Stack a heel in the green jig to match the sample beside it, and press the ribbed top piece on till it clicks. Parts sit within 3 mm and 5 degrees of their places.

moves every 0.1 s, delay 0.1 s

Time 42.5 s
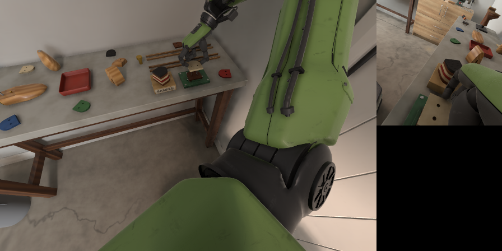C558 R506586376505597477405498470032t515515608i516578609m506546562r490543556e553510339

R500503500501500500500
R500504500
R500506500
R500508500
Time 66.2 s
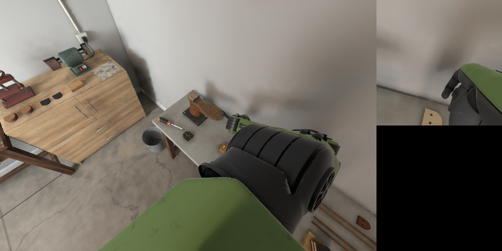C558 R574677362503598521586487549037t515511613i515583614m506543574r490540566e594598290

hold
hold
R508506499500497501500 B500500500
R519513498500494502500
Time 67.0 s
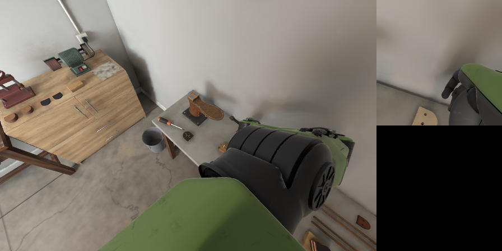C558 R588685361492598520580494560037t515511613i515583614m506543574r490540566e600590289

R511505498
R503501499500499501500
hold
hold
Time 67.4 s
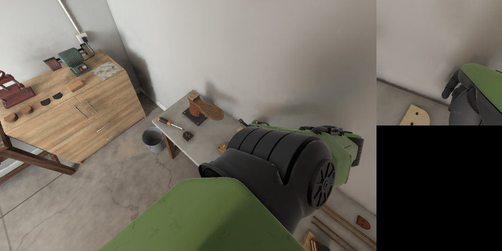C558 R592687360488597519578497563037t515511613i515583614m506543574r490540566e601588289

R497502508
R494506515501500499500
R494517517
R495526515499500500500
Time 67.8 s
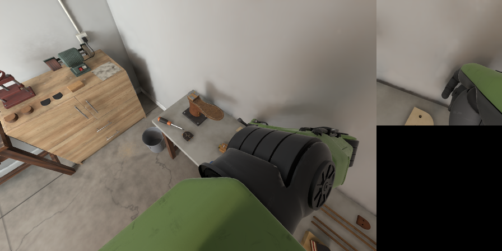C558 R591689363488597520578496563037t515511613i515583614m506543574r490540566e599592289

R496528509498500501500
R498524504498500501500
R500518501
R500513500499500501500
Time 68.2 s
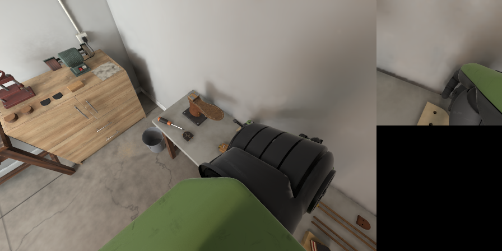C558 R589700367487598518578499563037t515511613i515583614m506543574r490540566e589605289

R500509500
R500505500
R500502500
hold
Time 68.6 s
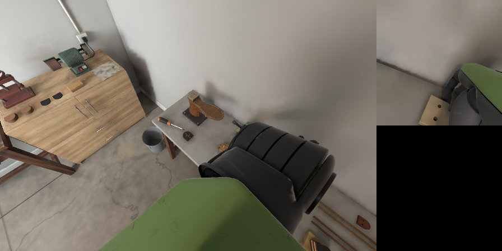C558 R589705367486598517578500563037t515511613i515583614m506543574r490540566e585608289

hold
R500502500t501503496i501496494
R500504500499500499500t501505493i501495493
R500504500t501505494i501496495
Rt500504497i500496499
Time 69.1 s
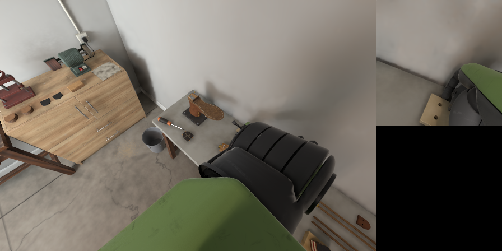C558 R589706367487598516578500563032t516514610i516579609m506543574r490540566e584609290

Rt500504499i500495500
Rt501505500i500499500
R500497500t500503500i500498499
R500494500500499499500t500504499i500496498m500500498r500500498
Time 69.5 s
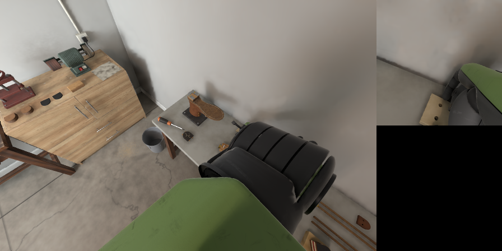C558 R589706367487598516578500563027t516518607i516577608m506543574r490540566e584609290

R498487502501495499500i501495498m500500497r500500497
R494480503502489500500t500505499i501494499m500500497r500500497
R488476505502480500500i501494499m500500497r500500497
R483474507502472500500t501506498i501493498m500500497r500500497
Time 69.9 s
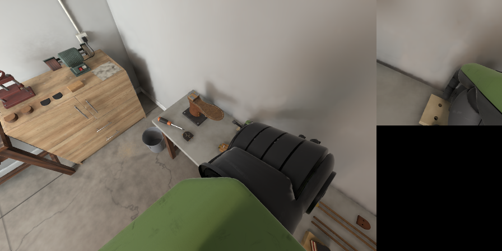C558 R588701368487598516572498569027t516518607i516576608m506543571r490540563e589605289

R481471510502469499500t501508498i501492498m500500497r500500497
R481469512502469498500
R481467514502469498500t499509498i501491497m500500497r500501498
R481466515502469497500
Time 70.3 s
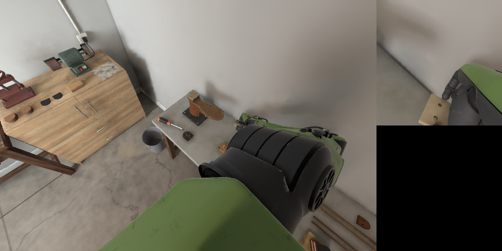C558 R579687373482598512530494595027t517518607i516576608m506543567r490540560e599589295

R481465516502469496500m500500497r500501498
R480464518502469496500
R478464518502469496500
R476464518501469495500m500501499r500501499
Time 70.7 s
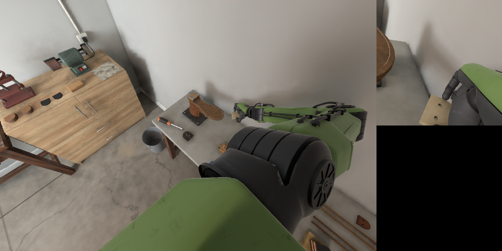C558 R571671380484598507483491598027t516518607i516576608m506543564r490541557e600572307

R471463516501469495500
R467464513500470496500
R462465509499470498500m500501499r500501499
R459464506498469499500
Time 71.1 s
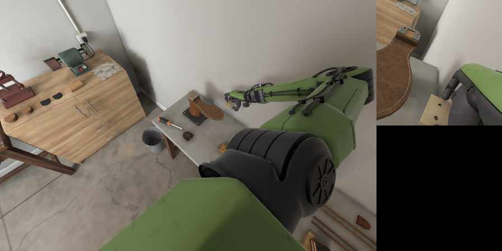C558 R558656386489599501440493580027t516518607i516576608m506544563r490542557e593556322

R457463502498469499500
R456462499497470500500
R456461496497471500500
R458460493497472500500
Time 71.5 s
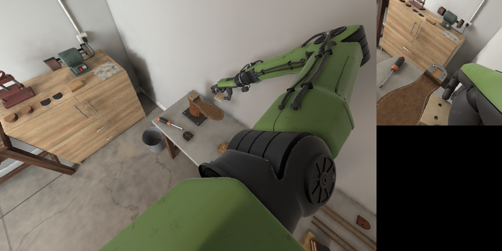C558 R542642387491599494413495550028t516518607i516576608m506545562r490543556e584545332

R459459491496472499500
R460459489497473498500
R461458488497474498500
R461457487497473497500
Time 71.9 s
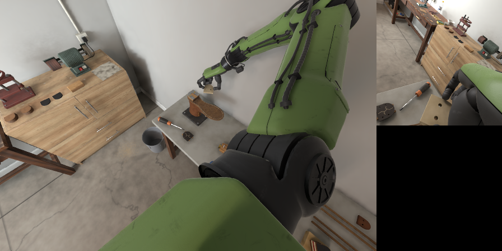C558 R524625384498599487401499510028t516518607i516576608m506545562r490543556e569531340

R463457486498474496500
R466459486499476495500
R474466487500481495500
R482477490500487496500
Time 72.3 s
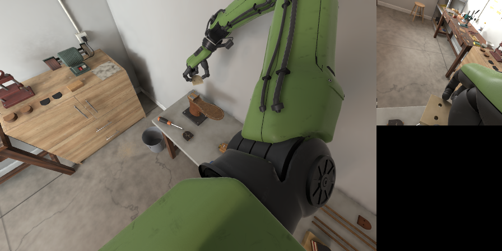C558 R508606378509598485404505471028t516518607i516576608m506545562r490543556e551516343

R492488494500493498500
hold
hold
hold
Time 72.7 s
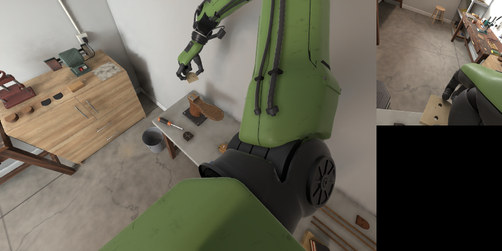C558 R504601376515598487409509459028t516518607i516576608m506545562r490543556e544512343

hold
B496500495
B488500485
B480500473
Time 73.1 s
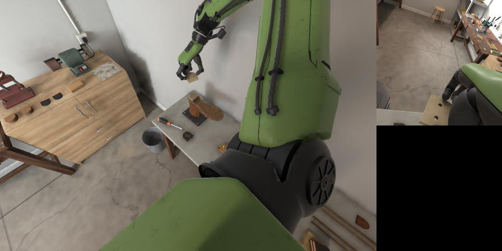C558 R504601376515598487409509459028t516518607i516576608m506545562r490543556e544512342

B472501463
B465501454
R503499498 B458502446
B453503438
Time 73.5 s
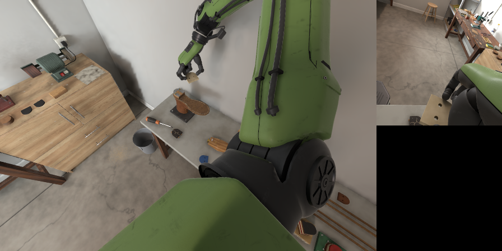C558 R504601376515598487409509460028t516518607i516576608m506545562r490543556e544512342

B448503432
R501499498500501500500 B444504428
B442504424
B441504421
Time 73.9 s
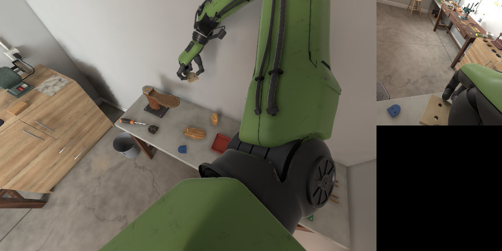C558 R504601376515598486409508460028t516518607i516576608m506545562r490543556e544512342

B441504422
B442505422
B444504426
B448504432
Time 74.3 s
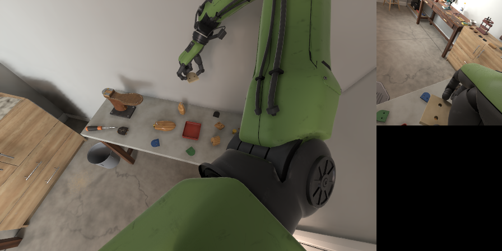C558 R504601376515598486409508460028t516518607i516576608m506545562r490543556e544512342

B452503438
R497500501 B458503444
R496500501 B464502453
B471502462
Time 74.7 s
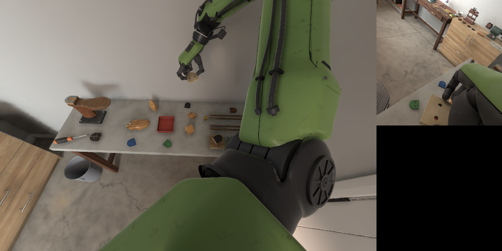C558 R504601376514598487409508460028t516518607i516576608m506545562r490543556e543512343

B479502473
B487501484
R496501501500499500500 B495501493
B499501489
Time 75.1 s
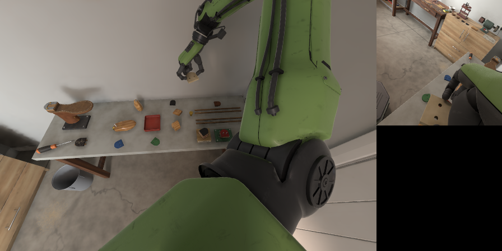C558 R504601376515598487409508460028t516518607i516576608m506545562r490543556e543512343

B501501474
R501500501 B500501456
B500501443
B500501435
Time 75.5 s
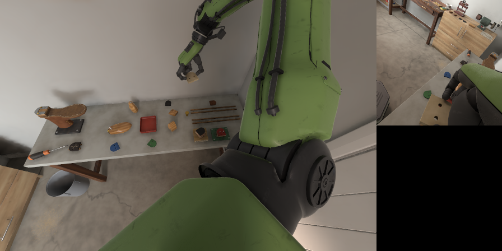C558 R504601376515598487409509460028t516518607i516576608m506545562r490543556e545512342

B500501432
B500501432
R498500500 B501501437
B501501446
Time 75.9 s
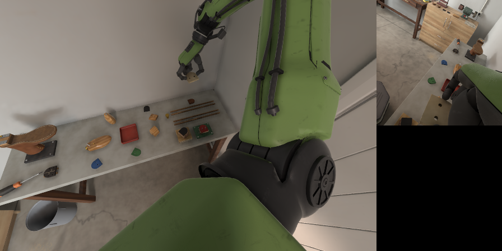C558 R504601376515598487409508460028t516518607i516576608m506545562r490543556e544512342

B500501459
R499500500 B500501476
hold
R496499499
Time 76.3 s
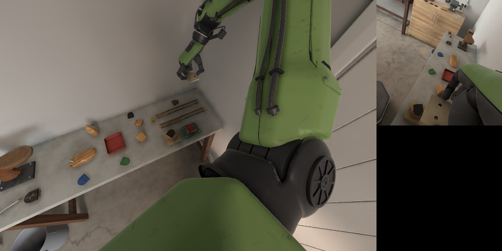C558 R504601376514598487409508460028t516518607i516576608m506545562r490543556e543512342

hold
hold
hold
hold
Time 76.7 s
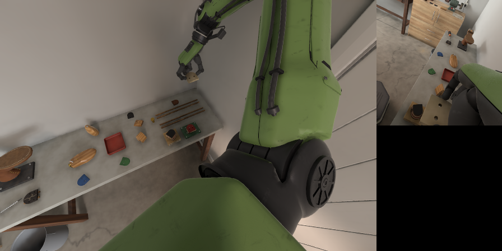C558 R504601376515598487409508460028t516518607i516576608m506545562r490543556e544512342

hold
hold
B500500500
R500501500
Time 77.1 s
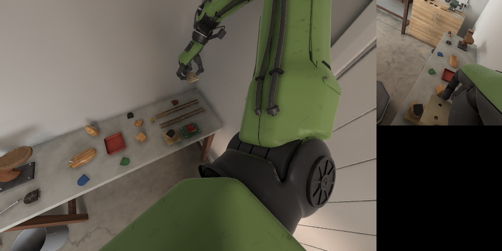C558 R504601376515598487409508460028t516518607i516576608m506545562r490543556e544512342

R500504500e500504500
R500508500e500508500
R500511500e500511500
R499514500e500514500
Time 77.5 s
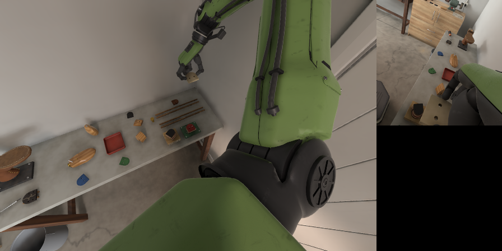C558 R504601376515598487409508460028t516518607i516576608m506545562r490543556e544513342

R499518500e500518500
R500521500e500521500
R500524500e500522500
R500527500e499523501
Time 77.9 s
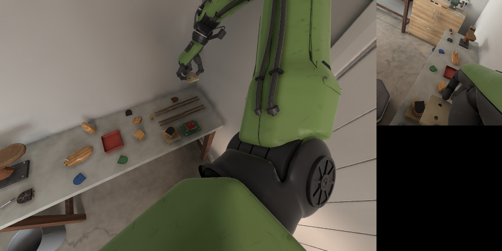C558 R504601376515598487409508460028t516518607i516576608m506545562r490543556e544512342

R499526500e499523501
R499523500e500522500
R499522500e500522500
R499523500e500522500
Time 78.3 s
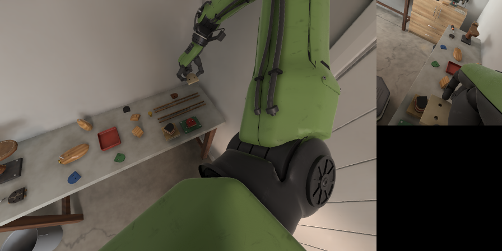C558 R504602376515598487409509460028t516518607i516576608m506545562r490543556e544512343

R499523500e500522500
R499522500e500522500
R499522501e500522500
R500522501e500522500
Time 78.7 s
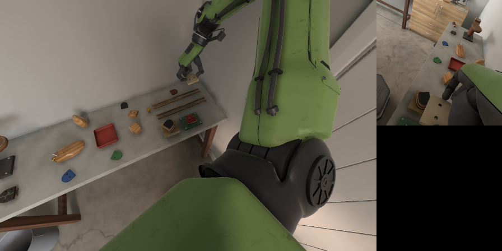C558 R504602376515598487409509460028t516518607i516576608m506545562r490543556e544514343

R500523500e500522500
R499523500e500522500
R499523500e500522500
R499523500e500522500
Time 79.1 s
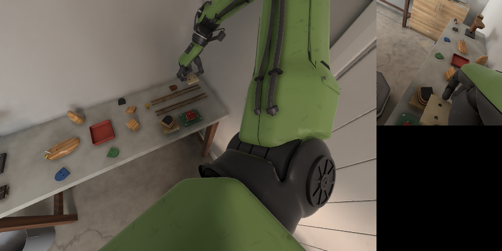C558 R504602376515598487409509460028t516518607i516576608m506545562r490543556e544512343

R500522500e500522500
R500522500e500522500
R499522501e500522500
R499522500e500522500
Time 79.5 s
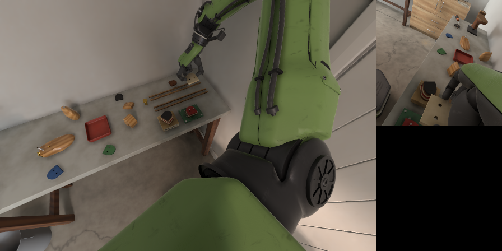C558 R504602376515598487409509460028t516518607i516576608m506545562r490543556e544514343

R499523500e500522500
R500523500e500523500
R500522500e500522500
R499522500e500522500
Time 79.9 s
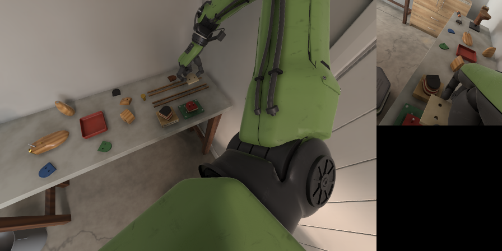C558 R504602376515598487409509460028t516518607i516576608m506545562r490543556e544512343

R499523500e500522500
R499524500e500523500
R500523501e500522500
R500523501e500522500
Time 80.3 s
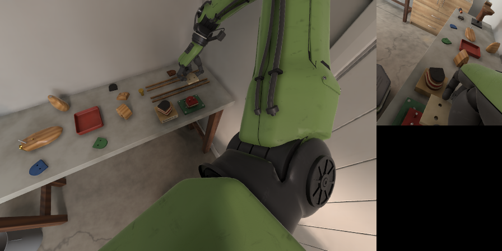C558 R504602376515598487409509460028t516518607i516576608m506545562r490543556e544512343

R499522500e500522500
R499522500e500522500
R499519500e500521500
R500516500e501520499
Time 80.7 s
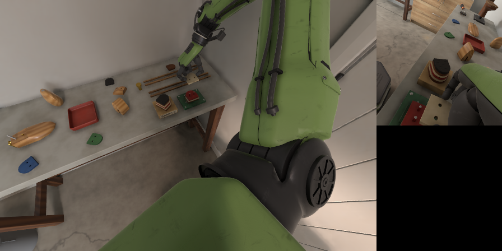C558 R504602376515598487409509460028t516518607i516576608m506545562r490543556e544513343

R500513500e500515499
R500510500e500510500
R500506500e500506500
hold
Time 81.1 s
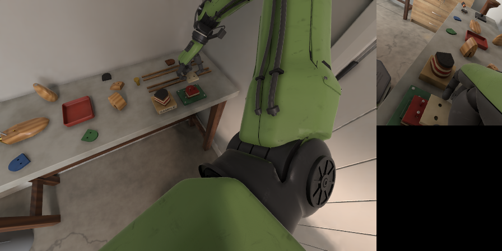C558 R504601376515598487409508460028t516518607i516576608m506545562r490543556e544512342

hold
hold
R499494500
R499486500499500501500
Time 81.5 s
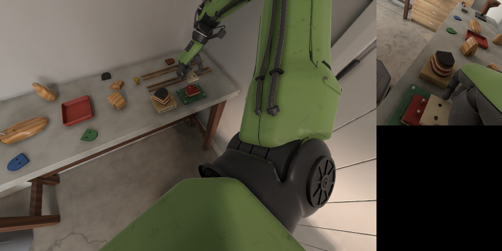C558 R504600376515598487409508460028t516518607i516576608m506545562r490543556e544512342

R500477500498500501500
R501473499497499501500
R500476499498499501500
R500482499499500501500
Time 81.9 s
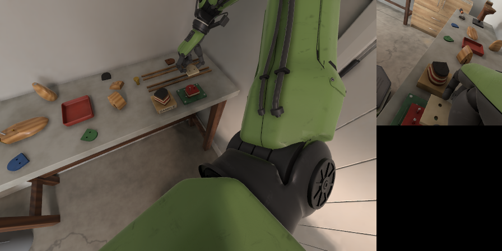C558 R504591376513598484409506459028t516518607i516576608m506545562r490543556e545509341

R501490500499500500500
R501497500
hold
hold
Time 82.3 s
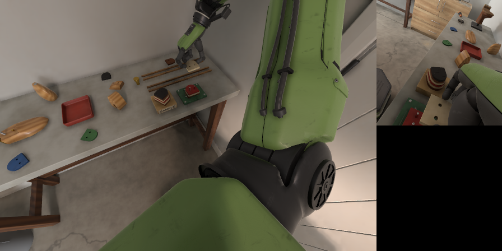C558 R504587376513598483409505459028t516518607i516576608m506545562r490543556e545507340

hold
R500505499e501505500
R500513500e501513500
R500521500e500520500
R500524500e500522500
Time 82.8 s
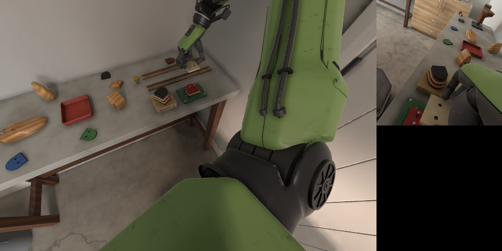C558 R504587376513598483409505459028t516518607i516576608m506545562r490543556e545508340

R500524500e500522500
R500520500e501521500
R499512500e501516499
R499504500
